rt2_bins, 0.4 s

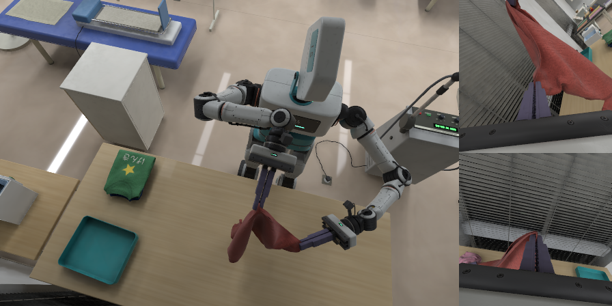R 604 -77 1370, 93 -4 -37, -1 -100 7, 3. L 631 108 1170, 57 -82 0, -62 -43 -65, 3. Base. Camera 827 -117 2100, -44 -10 -89, -27 96 2

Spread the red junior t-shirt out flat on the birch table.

0 111 114 126 116 135 175 245 105 147 157 151 134 118 246 128 128 128
